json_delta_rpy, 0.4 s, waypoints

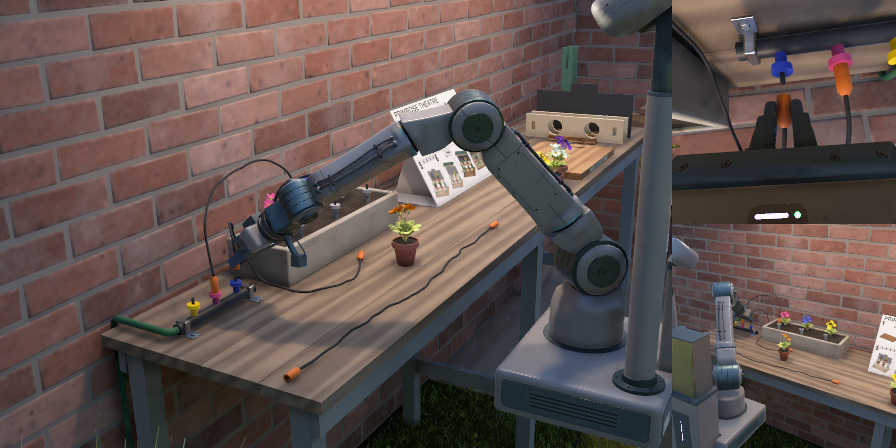R 691 314 99, 75 -3 -66, 5 100 2, 15. Base. Camera -313 1516 681, 51 -80 -31, -85 -52 -4

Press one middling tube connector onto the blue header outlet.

{"arm": {"position": {"x": 4.9, "y": 0.5, "z": -4.8}, "rotation": {"roll": -0.9, "pitch": -1.3, "yaw": 1.2}, "grip": 0.00}}
